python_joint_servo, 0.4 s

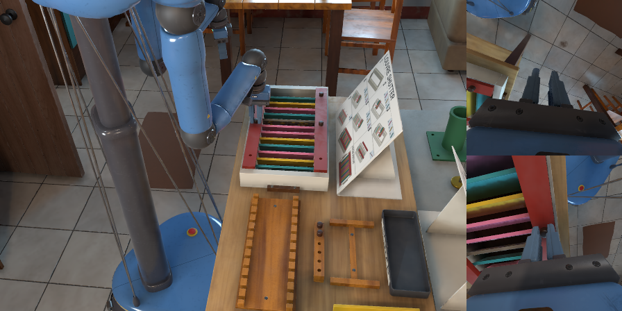R joints -37 -5 112 0 -107 -24, 335 -24 85, 0 0 -100, -87 49 0, 14. L joints 23 -9 127 0 -114 -37, 351 331 147, 6 3 -100, 24 97 4, 20. Torso joints 802. Base. Camera -171 -1277 1118, 24 71 -66, 93 -36 -6
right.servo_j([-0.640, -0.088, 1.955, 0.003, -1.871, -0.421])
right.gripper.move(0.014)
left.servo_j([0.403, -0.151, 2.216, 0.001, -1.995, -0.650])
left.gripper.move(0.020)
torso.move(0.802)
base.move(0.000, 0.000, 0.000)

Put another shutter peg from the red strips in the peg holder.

right.servo_j([-0.643, -0.084, 1.990, 0.002, -1.908, -0.418])
right.gripper.move(0.000)
left.servo_j([0.403, -0.154, 2.219, 0.001, -1.995, -0.651])
